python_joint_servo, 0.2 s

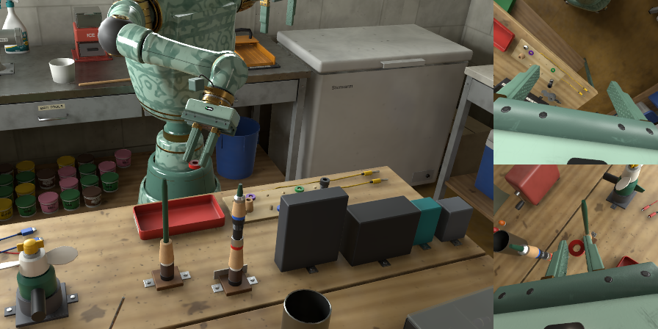R joints 109 50 -109 73 91 -108 -48, 593 -533 279, 18 -68 -71, -96 -27 1, 26. L joints 131 7 -93 82 164 -118 115, 412 -18 431, 0 0 -100, 0 100 0, 110. Torso joints 357. Base. Camera 1258 -1224 827, -53 69 -50, 77 63 5
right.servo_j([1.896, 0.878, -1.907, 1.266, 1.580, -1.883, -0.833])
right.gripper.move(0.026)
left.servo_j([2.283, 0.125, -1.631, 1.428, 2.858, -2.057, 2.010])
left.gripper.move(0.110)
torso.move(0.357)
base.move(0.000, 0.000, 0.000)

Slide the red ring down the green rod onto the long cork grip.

right.servo_j([1.893, 0.925, -1.871, 1.168, 1.514, -1.801, -1.000])
right.gripper.move(0.000)
left.servo_j([2.282, 0.125, -1.632, 1.428, 2.858, -2.058, 2.009])
